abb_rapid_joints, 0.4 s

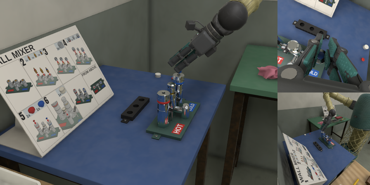R joints 114 28 58 116 51 51 89, 782 26 1021, 66 22 -72, 32 -95 0, 16. Torso joints 675. Camera 335 876 1390, 52 -73 -45, -82 -58 -1
MoveAbsJ [114.0,28.2,57.5,115.6,50.8,50.6,89.2], vmax, fine, tool0;
g_MoveTo 16.2;
Set_torso [675.3];

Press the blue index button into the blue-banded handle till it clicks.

MoveAbsJ [113.8,28.2,57.4,115.6,50.5,50.6,89.3], vmax, fine, tool0;
g_MoveTo 0.3;
